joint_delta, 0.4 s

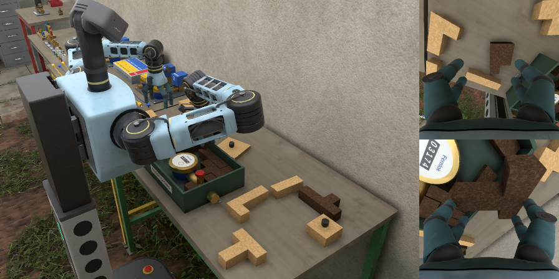R joints 101 25 -97 117 -98 81 -130, 416 -13 949, 27 5 -96, 70 67 24, 109, tips 19 -61 131, 19 64 130, -19 52 134, -19 -48 133. L joints 128 81 -123 128 -82 90 -21, 368 307 960, -1 0 -100, 41 -91 0, 84, tips 19 50 131, 19 -50 131, -19 -50 131, -19 50 131. Torso joints 658. Base. Camera -221 -1021 1660, 45 72 -53, 84 -55 -3

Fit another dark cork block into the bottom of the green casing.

R551385457543426520232483t500522503i500465504m500477501r500522500 L501499501500501500501501t500500500i500500500m500500500r500500500 B500500500
